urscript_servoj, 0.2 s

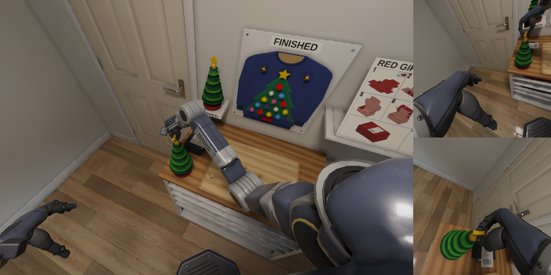R joints 1 36 -15 76 15 -75 -8, 601 -82 283, -1 0 -100, 92 40 -1, 5, tips 14 38 124, 23 56 125, 6 60 124, -9 41 58, -21 41 53. L joints -63 -44 89 134 61 -81 14, 331 271 366, 0 -26 -97, -100 0 0, 96, tips 15 12 123, 21 -106 124, 4 -106 125, -13 -107 122, -28 -104 102. Torso joints 818. Base. Head -22 50. Camera 102 -29 855, 60 -24 -77, -37 -93 0
servoj([0.0099, 0.6338, -0.2698, 1.3252, 0.2569, -1.3055, -0.1337]) # right
rq_move(242) # right
set_thumb([0.014, 0.038, 0.124]) # right
set_index([0.023, 0.056, 0.125]) # right
set_middle([0.006, 0.060, 0.124]) # right
set_ring([-0.009, 0.041, 0.058]) # right
set_little([-0.021, 0.041, 0.053]) # right
servoj([-1.0975, -0.7760, 1.5597, 2.3424, 1.0647, -1.4090, 0.2388]) # left
rq_move(0) # left
set_thumb([0.015, 0.012, 0.123]) # left
set_index([0.021, -0.106, 0.124]) # left
set_middle([0.004, -0.106, 0.125]) # left
set_ring([-0.013, -0.107, 0.122]) # left
set_little([-0.028, -0.104, 0.102]) # left
set_torso([0.818])
set_base([0.000, 0.000, 0.0000])
set_head([-0.3839, 0.8722])

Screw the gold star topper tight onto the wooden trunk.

servoj([-0.1166, 0.6183, -0.2628, 1.3384, -0.1016, -1.3508, 0.4189]) # right
rq_move(255) # right
set_thumb([0.018, 0.059, 0.115]) # right
set_index([0.021, 0.047, 0.121]) # right
set_middle([0.006, 0.051, 0.121]) # right
set_ring([-0.010, 0.041, 0.057]) # right
set_little([-0.021, 0.041, 0.051]) # right
servoj([-1.1040, -0.7762, 1.5628, 2.3387, 1.0637, -1.4086, 0.2407]) # left
set_base([0.000, 0.000, 0.0001])
